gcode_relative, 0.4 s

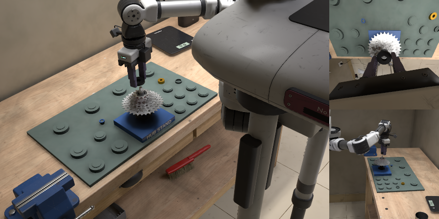R 631 0 184, 1 1 -100, 24 -97 -1, 39. Base. Camera -149 628 840, 57 -54 -62, -71 -70 -6

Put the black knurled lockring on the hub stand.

G91 G1 X-5.7 Y-1.2 Z-19.1 A0.0 B-0.1 C1.1 S20.9
